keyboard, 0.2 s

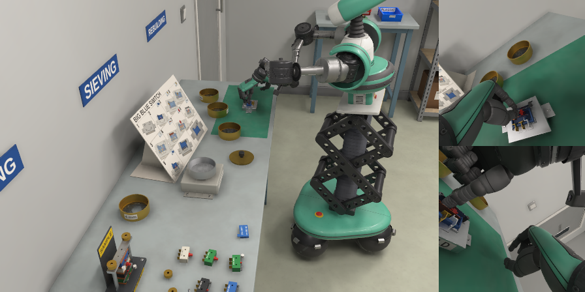R 194 901 1999, -31 76 58, -74 -57 35, 7, tips 15 32 124, 16 63 125, 6 44 74, -10 40 66, -21 39 59. L 114 915 1861, 3 100 4, 100 -3 -2, 0, tips 15 -37 125, 16 -53 126, 6 -45 63, -10 -43 56, -22 -42 51. Base. Camera 953, -1 54 84, 100 2 0

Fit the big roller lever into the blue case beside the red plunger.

L> z4 thumb 0 3 0 index -1 -4 0 middle 0 1 6 ring 0 1 4 little 0 1 3
